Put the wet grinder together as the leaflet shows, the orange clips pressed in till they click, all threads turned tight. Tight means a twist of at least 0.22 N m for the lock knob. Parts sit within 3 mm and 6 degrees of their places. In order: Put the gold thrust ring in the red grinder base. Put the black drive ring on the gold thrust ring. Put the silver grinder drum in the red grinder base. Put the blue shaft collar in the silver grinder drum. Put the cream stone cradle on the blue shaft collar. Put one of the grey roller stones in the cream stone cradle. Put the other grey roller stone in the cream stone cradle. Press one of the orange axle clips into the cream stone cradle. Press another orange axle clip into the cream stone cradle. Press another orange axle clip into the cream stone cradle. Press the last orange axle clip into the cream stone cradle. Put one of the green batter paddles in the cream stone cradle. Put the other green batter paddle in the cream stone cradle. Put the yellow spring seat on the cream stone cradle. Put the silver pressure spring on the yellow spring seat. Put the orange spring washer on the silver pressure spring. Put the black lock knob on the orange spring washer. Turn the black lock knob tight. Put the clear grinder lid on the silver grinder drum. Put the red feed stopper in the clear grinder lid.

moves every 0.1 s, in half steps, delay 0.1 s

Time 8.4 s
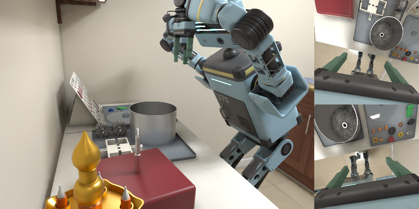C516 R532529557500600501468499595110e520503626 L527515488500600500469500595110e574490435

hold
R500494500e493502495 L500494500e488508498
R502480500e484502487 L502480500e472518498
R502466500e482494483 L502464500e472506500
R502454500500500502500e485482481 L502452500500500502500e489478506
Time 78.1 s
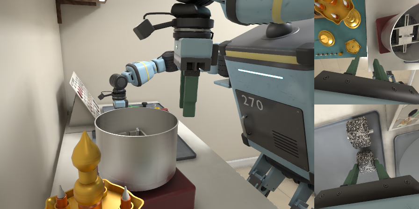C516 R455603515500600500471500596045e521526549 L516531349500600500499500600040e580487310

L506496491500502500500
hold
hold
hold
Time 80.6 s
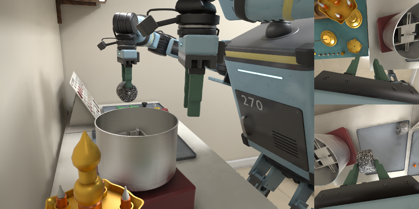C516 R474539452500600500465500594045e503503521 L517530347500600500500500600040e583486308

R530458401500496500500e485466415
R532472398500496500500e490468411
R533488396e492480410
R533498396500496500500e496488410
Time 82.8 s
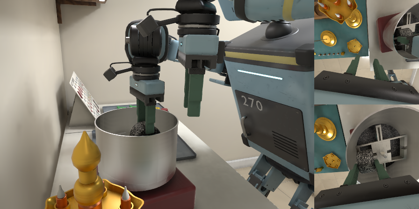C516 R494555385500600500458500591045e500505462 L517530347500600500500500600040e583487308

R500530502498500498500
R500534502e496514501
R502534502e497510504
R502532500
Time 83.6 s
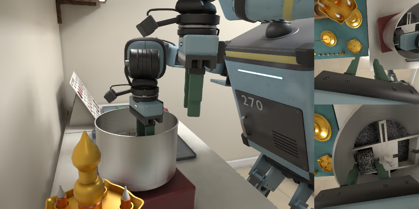C516 R494568385501600499458501591045e499511462 L517530347500600500500500600040e583486308

R500514500
R502510500
R500506500
R500500500
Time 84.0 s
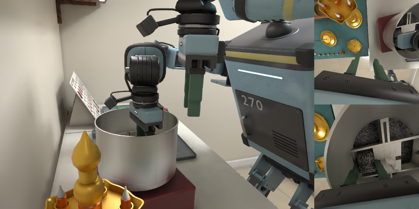C516 R494572385501600499458501591045e498514462 L517530347500600500500500600040e583486308

hold
hold
R500502500500500500510
R500502500500500500509
hold
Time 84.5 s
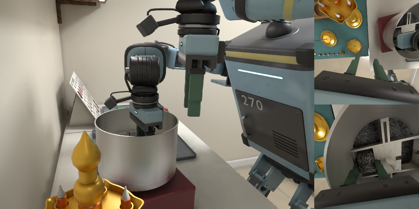C516 R494572385501600499458501591049e498514462 L517530347500600500500500600040e583486308

hold
R500494500
R500482500
R500464500
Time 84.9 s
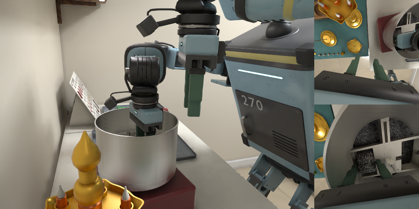C516 R494572385501600500458501591054e498514462 L517530347500600500500500600040e583486308

R500442500
R497426506e506458503
R494420513e506450513
R482428538e499460534
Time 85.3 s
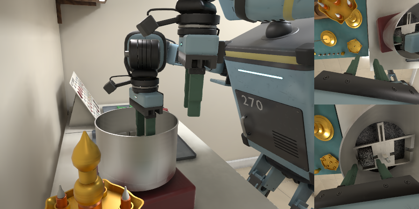C516 R493560386501600499458501591054e499508463 L517530347500600500500500600040e583486308

R466446572502502500500
R454460596500504500504
R449470605500504500500
R446480609500504500500
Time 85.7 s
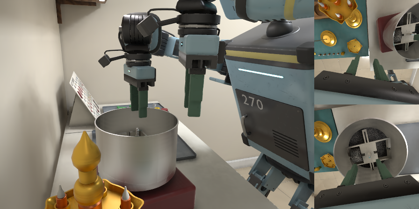C516 R487547400501600499459501591055e498501476 L517530347500600500500500600040e583486308

R446488609500504500500e497500595
R446494611502504500500e505498594
R446500611502504500500
R448512609
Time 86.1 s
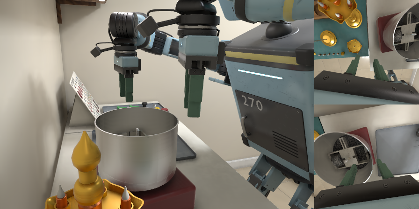C516 R474544427501600499462501593058e498502502 L517530347500600500500500600040e583486308

R449530607502504500500
R449540603
R452552600500504500500e519526570
R452560598500504500500e521524562
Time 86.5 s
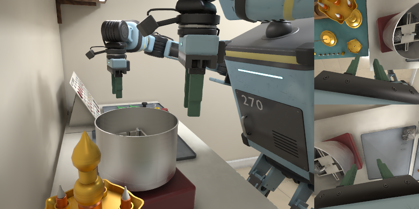C516 R464549448501600500464500593058e500507515 L517530347500600500500500600040e583486308

R452562596500504502500
R453564594
R452564596502504500500
R453562594
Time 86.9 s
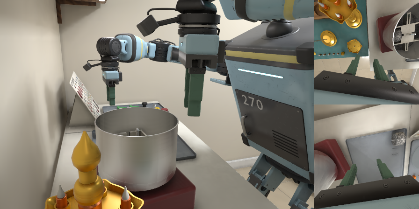C516 R453565473501600500467501594058e506516530 L517530347500600500500500600040e583486308

R453562594500504502500
R455562594500504502500e514518525
R455562594e506518513
R458556587502502502500e503518507
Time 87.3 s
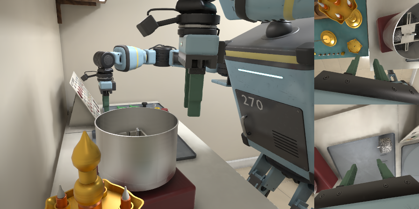C516 R444577491500600500469501595058e508519534 L517530347500600500500500600040e583486308

R464546571502504502500
R473534553
R483522532
R491510517
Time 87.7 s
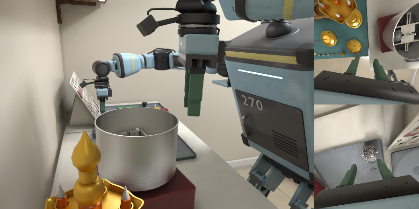C516 R437588507500600500471500596058e508523534 L517530347500600500500500600040e583486308

R497504506
hold
hold
hold
hold
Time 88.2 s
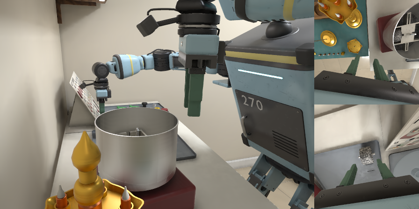C516 R436589510500600500471500596058e508524534 L517530347500600500500500600040e583486308

R500508500
R500518500
R500534500
R500546500
R500546500
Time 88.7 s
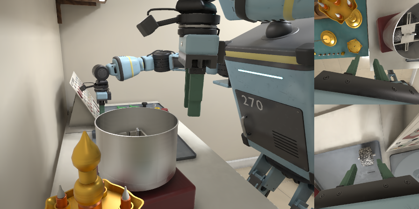C516 R436593510500600500471500596058e508526534 L517530347500600500500500600040e583486308

R500538500
R500528500
R500520498
R500510498
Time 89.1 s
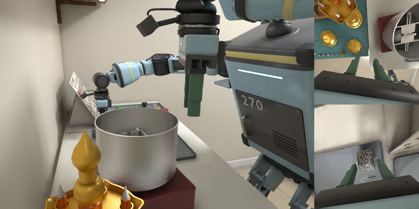C516 R436602510500600500471500596058e507529532 L517530347500600500500500600040e583486308

R500504500
hold
R500500500500500500460
R500500500500500500460
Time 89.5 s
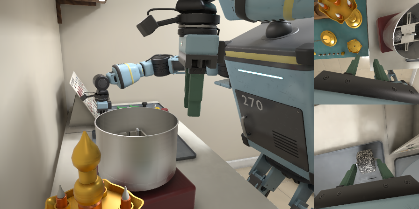C516 R436604509500600500471500596058e507530532 L517530347500600500500500600040e583486308

R500500500500500500460
R500500500500500500490
R500500500500500500490
R500500500500500500490
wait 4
R500488500
R500474498
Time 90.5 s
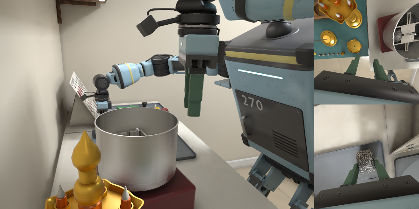C516 R436603510500600500471500596045e507530532 L517530347500600500500500600040e583487308

R501448492e505474509
R509426481e504466511
R523418455500498500500e504466511
R533422430498496500500e503470507
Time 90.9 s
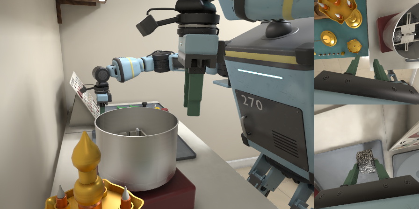C516 R437592506500600500471500596045e508525534 L517530347500600500500500600040e583486308

R539426419e502474502
R539422417500496500500e493474491
R542424415e490474484
R540424413498496500500e487470478
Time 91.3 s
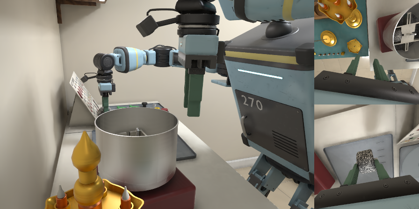C516 R446573487499600500468499595045e508518533 L517530347500600500500500600040e583486308

R542426415
R542424415500496500500
R541426417500496498500
R539424417500496500500
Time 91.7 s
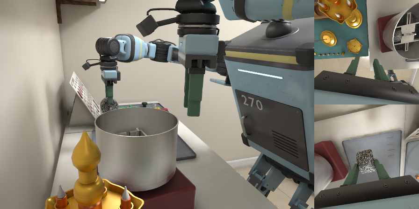C516 R454560470500600500466500594045e505513529 L517530347500600500500500600040e583486308

R539426417500496500500e483460451
R540426415500496500500e486458447
R539426417500496500500e485462441
R542428415e490458436
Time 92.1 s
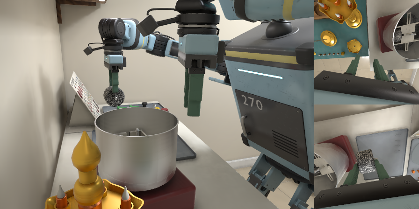C516 R462544452500600500463499593045e501505518 L517530347500600500500500600040e583486308

R542438412500496500500e491462430
R545452406500496500500e493466426
R548480400498496500500
R548508402498496500500
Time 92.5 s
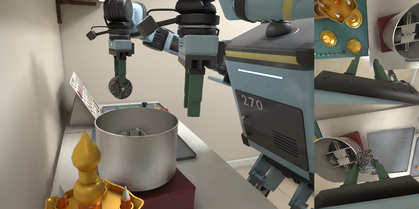C516 R473532429500600500460500592045e499496498 L517530347500600500500500600040e583486309

R542546415500496500500
R531568432
R518578462500498500500e492530476
R506574489e492530497
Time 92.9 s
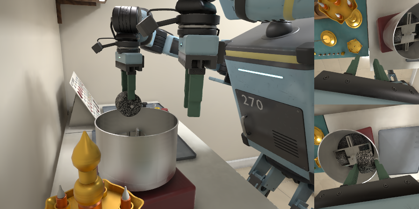C516 R480546413500600500458499591045e497502488 L517530346500600500500500600040e583486308

R502552500e495524507
R500530502e497512504
R500510500
hold
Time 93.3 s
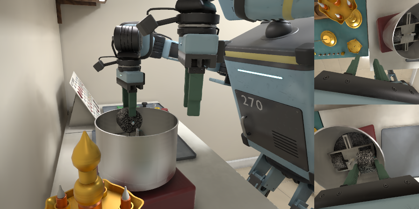C516 R480554413500600500458500591045e496505488 L517530347500600500500500600040e583486308

hold
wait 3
R502506500
R504518501502502498500
R504530503
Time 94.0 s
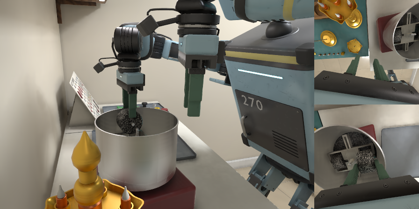C516 R480555413500600500458500591045e496506489 L517530347500600500500500600040e583486308

R502534500
R500534500
R500532500
R502526500
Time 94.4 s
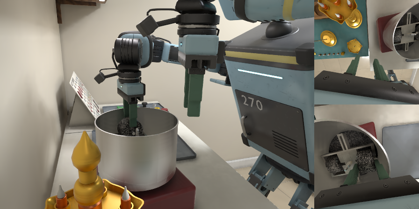C516 R480564414500600501459499591045e495511488 L517530347500600500500500600040e583486308

R502520500
R500518500
R500518500
R500516500
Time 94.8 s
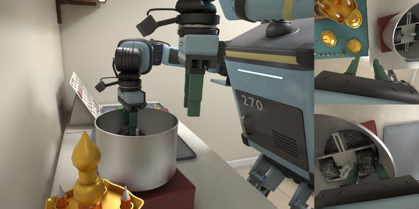C516 R481569414500600501459499591045e495513489 L517530347500600500500500600040e583486308

R500512500
hold
hold
R500500500500500500510
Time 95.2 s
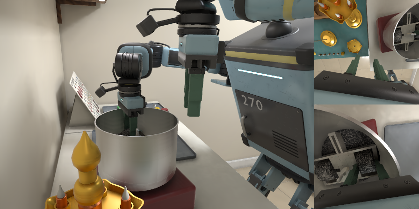C516 R481572414500600501459499591045e494515489 L517530347500600500500500600040e583486308

R500500500500500500509
hold
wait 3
R500498500
R500490500
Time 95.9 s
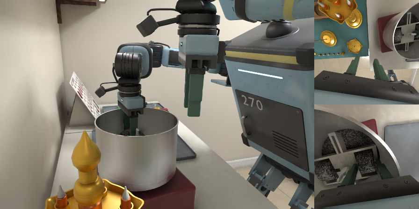C516 R481572414500600501459499591054e494515488 L517530347500600500500500600040e583486308

R500476500e502482500
R500456500e504468501
R500438502e504466499
R503426507502498500500
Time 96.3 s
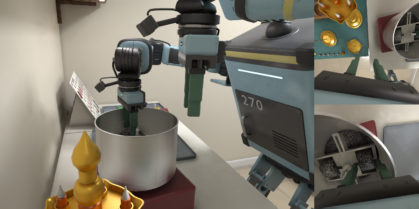C516 R480567414500600501459499591054e495511489 L517530347500600500500500600040e583486308

R503424519500494500500
R506436550500486500500
R511454583500478500500
R514468603500474500500
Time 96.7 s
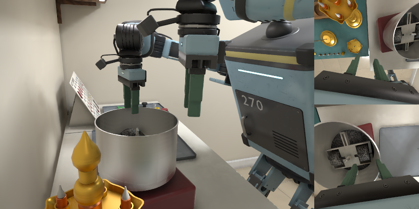C516 R481551419500600501454499589054e496504493 L517530346500600500500500600040e583486308

R516480614500470500484e522496607
R516496616500468500500
R516512616500468498500
R514530614500470498500
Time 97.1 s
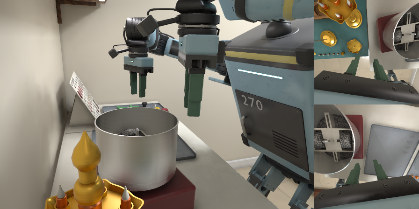C516 R485547446499600501433499574038e503506523 L517530347500600500500500600040e583486308

R515544610500470500500
R515550608502470500500
R516550606502472500500
R514548605500472500500
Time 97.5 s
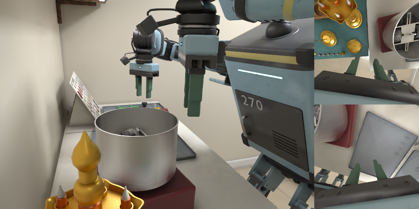C516 R489555468499600501419499559038e512513539 L517530347500600500500500600040e583486308

R514548605500472500500
R513550607500470500500
R513550607500470500500
R514550605500472500500
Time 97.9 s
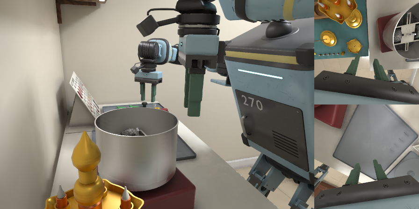C516 R493567494500600500407500538038e536521560 L517530347500600500500500600040e583486308

R514550605502472500500
R514548605502470500500e591516537 Le500500500
R514548605500470502500
R514550605500470502500
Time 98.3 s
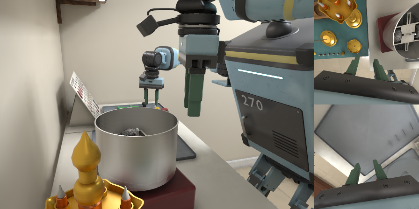C516 R496577515500600501402500519038e552523567 L517530347500600500500500600040e583486308

R513550607502470500500
R513548607500470500500e565506510
R513550607500472500500e558506507
R512548603502472502500e542506503
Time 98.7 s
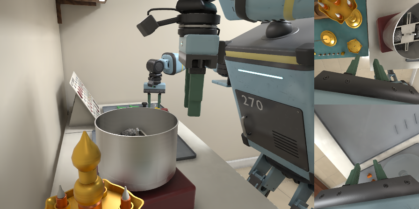C516 R499588539500600500400500497038e568524571 L517530347500600500500500600040e583486308

R513546597502472502500
R511538583502476500500
R508530566502482500500
R505520545500488500500
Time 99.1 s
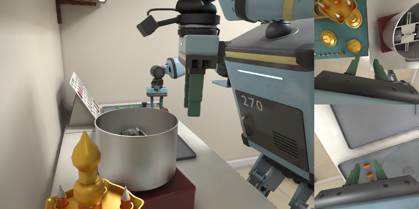C516 R503598561500600500403500475038e577525571 L517530347500600500500500600040e583487308

R504512527500492500500
R502506512
hold
hold
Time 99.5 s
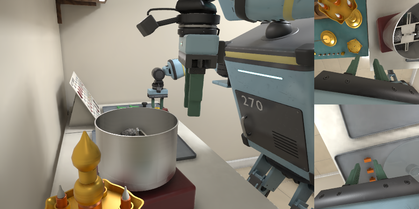C516 R504601567500600499404500470038e577524571 L517530347500600500500500600040e583487308

hold
hold
R498508500
R498518502
R498532502e494512499
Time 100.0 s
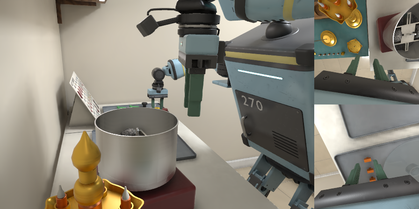C516 R503601567500600500404500471038e577524571 L517530347500600500500500600040e583487308

R495542503e488510500 Le502496500
R496542501e484504499
R498536502
R502530500500502500500
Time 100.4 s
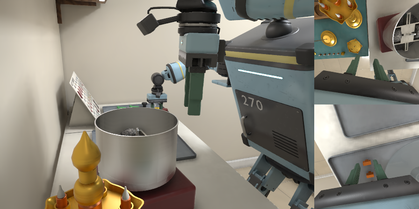C516 R503609567500600499404500471038e574526571 L517530347500600500500500600040e583486309

R498516500
R500510500
hold
hold
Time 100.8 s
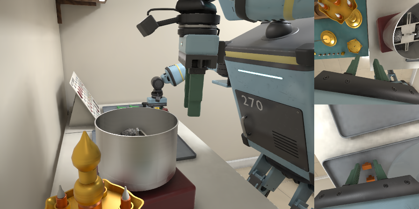C516 R503614567500600499404500471038e572526571 L517530347500600500500500600040e583486309

R500500500500500500461
hold
hold
hold
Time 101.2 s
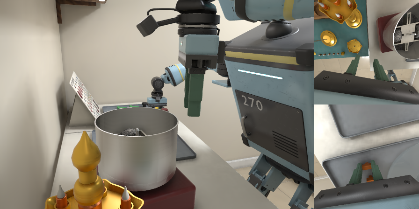C516 R503614567500600499404500471025e572526571 L517530347500600500500500600040e583486309

hold
hold
R500488500
R501476496
R499458482
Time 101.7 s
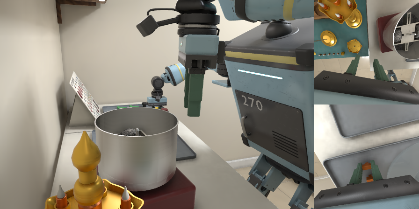C516 R503612567500600499404500471024e573526571 L517530347500600500500500600040e583486309

R496446463502498498500e508496501
R493442432503498496500e496502499
R491444403501498496500
R491448391501496494500
